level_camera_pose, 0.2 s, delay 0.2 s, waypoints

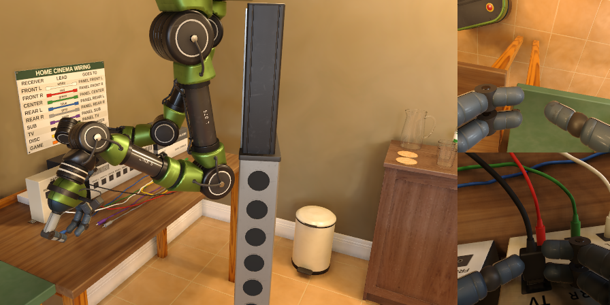R -553 627 1368, -10 99 -6, -45 -9 -89, 15, tips 0 -16 127, 12 15 130, -12 15 130. L -351 483 762, -11 99 7, -36 2 -93, 18, tips 0 18 129, 12 -17 131, -12 -17 131. Base. Camera 726, 1 33 94, 100 -3 0
R362657592490599494455491411015t500500500i500500500m500500500 L412621441489599507464502407018t500500500i500500500m500500500 B500500500

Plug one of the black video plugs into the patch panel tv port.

R359656593489599495456491411001t500515492i500485492m500485492 L412621440489599506464502407018 B501500500
